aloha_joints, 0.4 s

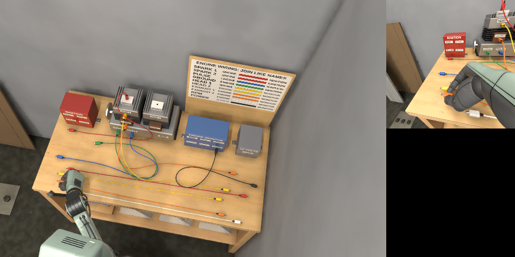R joints -48 -8 123 -5 -66 61, 399 388 55, -5 62 -78, 100 2 -4, 0, tips 19 43 148, 21 69 150, 8 53 83, -14 49 74. Torso joints 588. Base. Camera 36 -247 1746, 43 8 -90, 30 -95 6
[-0.833, -0.135, 2.153, -0.082, -1.159, 1.058, 0.00, 0.019, 0.043, 0.148, 0.021, 0.069, 0.150, 0.008, 0.053, 0.083, -0.014, 0.049, 0.074, 0.588, 0.000, 0.000, 0.000]

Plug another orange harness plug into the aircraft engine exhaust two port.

[-0.958, -0.071, 2.359, -0.475, -1.443, 1.444, 0.00, 0.024, 0.077, 0.133, 0.028, 0.035, 0.133, 0.008, 0.053, 0.078, -0.014, 0.050, 0.069, 0.588, 0.000, 0.000, 0.000]
